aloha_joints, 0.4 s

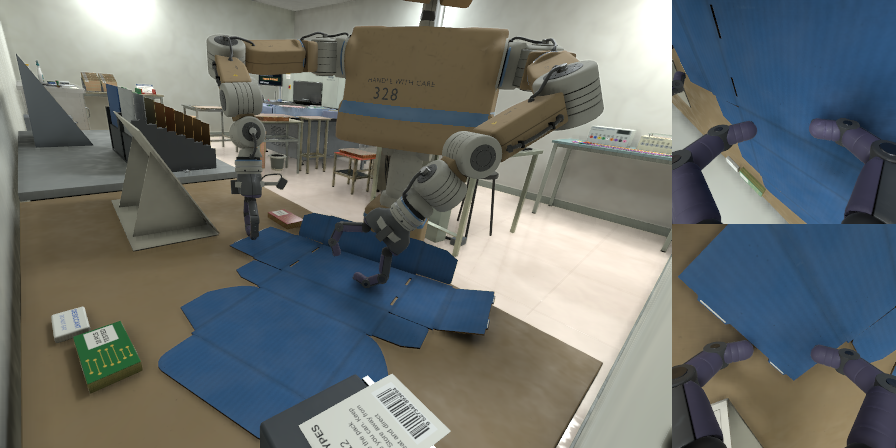R joints 85 38 -111 92 -52 -8 99, 435 -251 15, 17 16 -97, 70 67 24, 50, tips 0 -36 133, 0 31 131. L joints 81 10 -117 67 -21 13 62, 479 -5 29, 14 -61 -78, 9 79 -61, 45, tips 0 30 129, 0 -32 130. Torso joints 520. Base. Camera 1021 177 352, -87 -33 -38, -38 92 8
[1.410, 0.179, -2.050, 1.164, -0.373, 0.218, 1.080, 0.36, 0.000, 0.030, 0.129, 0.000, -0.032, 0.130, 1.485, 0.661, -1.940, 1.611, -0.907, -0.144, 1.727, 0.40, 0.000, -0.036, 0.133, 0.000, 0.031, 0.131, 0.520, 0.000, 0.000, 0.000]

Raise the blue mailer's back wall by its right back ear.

[1.359, 0.186, -2.049, 1.114, -0.319, 0.264, 1.044, 0.44, 0.000, 0.041, 0.132, 0.000, -0.032, 0.130, 1.537, 0.640, -1.899, 1.656, -0.980, -0.128, 1.808, 0.29, 0.000, -0.029, 0.131, 0.000, 0.032, 0.130, 0.519, 0.000, 0.000, 0.000]
